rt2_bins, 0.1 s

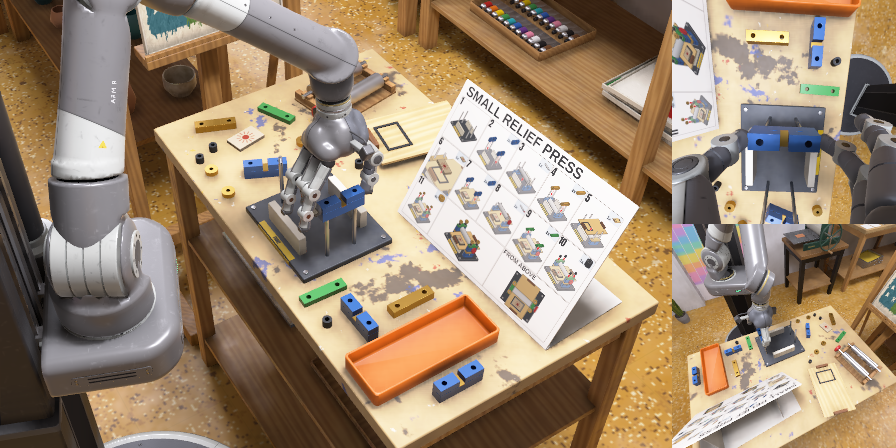R 466 232 156, 4 -13 -99, -93 -36 1, 84, tips 0 -54 176, 30 94 176, 0 53 178, -30 94 176. Base. Camera 237 -964 1305, 13 69 -71, 98 -18 0

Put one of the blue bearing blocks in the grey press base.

0 128 128 121 128 128 128 140 128 128 128 128 128 128 128 128 128 128 128 128 128 128 128
